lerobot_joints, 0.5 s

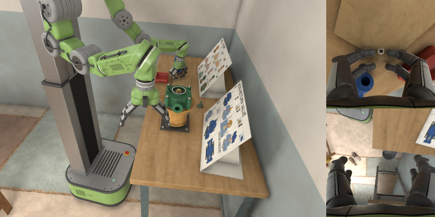R joints 24 -22 93 46 111 158 72, 446 -359 308, 0 -1 -100, 96 28 0, 126, tips 18 -82 142, 18 82 142, -18 82 142, -18 -82 142. L joints 38 21 8 52 144 98 156, 433 502 9, -7 7 -99, -73 -68 0, 21, tips 19 19 131, 18 -19 131, -18 -18 130, -18 19 130. Torso joints 826. Base. Camera 619 -922 836, -15 77 -62, 97 23 5
{"right_j1.pos": 23.7, "right_j2.pos": -22.0, "right_j3.pos": 92.9, "right_j4.pos": 45.7, "right_j5.pos": 111.1, "right_j6.pos": 157.5, "right_j7.pos": 71.7, "right_grip.pos": 100, "right_thumb_x.pos": 18.5, "right_thumb_y.pos": -82.2, "right_thumb_z.pos": 142.0, "right_index_x.pos": 18.4, "right_index_y.pos": 82.0, "right_index_z.pos": 141.8, "right_middle_x.pos": -18.4, "right_middle_y.pos": 82.3, "right_middle_z.pos": 142.2, "right_ring_x.pos": -18.4, "right_ring_y.pos": -82.2, "right_ring_z.pos": 142.0, "left_j1.pos": 37.7, "left_j2.pos": 20.7, "left_j3.pos": 7.6, "left_j4.pos": 52.4, "left_j5.pos": 144.2, "left_j6.pos": 97.7, "left_j7.pos": 156.2, "left_grip.pos": 17, "left_thumb_x.pos": 18.6, "left_thumb_y.pos": 18.6, "left_thumb_z.pos": 130.6, "left_index_x.pos": 18.4, "left_index_y.pos": -18.8, "left_index_z.pos": 130.8, "left_middle_x.pos": -18.4, "left_middle_y.pos": -18.1, "left_middle_z.pos": 130.2, "left_ring_x.pos": -18.4, "left_ring_y.pos": 18.7, "left_ring_z.pos": 130.4, "t1.pos": 826.4, "forward.pos": 0.0, "left.pos": 0.0, "turn_left.pos": 0.0}

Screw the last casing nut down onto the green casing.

{"right_j1.pos": 23.7, "right_j2.pos": -22.0, "right_j3.pos": 92.9, "right_j4.pos": 45.7, "right_j5.pos": 111.1, "right_j6.pos": 157.5, "right_j7.pos": 71.7, "right_grip.pos": 100, "right_thumb_x.pos": 18.5, "right_thumb_y.pos": -82.7, "right_thumb_z.pos": 141.5, "right_index_x.pos": 18.4, "right_index_y.pos": 81.7, "right_index_z.pos": 141.8, "right_middle_x.pos": -18.4, "right_middle_y.pos": 82.2, "right_middle_z.pos": 142.2, "right_ring_x.pos": -18.4, "right_ring_y.pos": -82.1, "right_ring_z.pos": 142.2, "left_j1.pos": 37.7, "left_j2.pos": 20.7, "left_j3.pos": 7.5, "left_j4.pos": 52.3, "left_j5.pos": 144.6, "left_j6.pos": 97.1, "left_j7.pos": 156.6, "left_grip.pos": 5, "left_thumb_x.pos": 18.6, "left_thumb_y.pos": 12.6, "left_thumb_z.pos": 130.7, "left_index_x.pos": 18.4, "left_index_y.pos": -12.1, "left_index_z.pos": 130.6, "left_middle_x.pos": -18.4, "left_middle_y.pos": -9.5, "left_middle_z.pos": 130.3, "left_ring_x.pos": -18.4, "left_ring_y.pos": 8.8, "left_ring_z.pos": 130.4, "t1.pos": 826.4, "forward.pos": 0.0, "left.pos": 0.0, "turn_left.pos": 0.0}
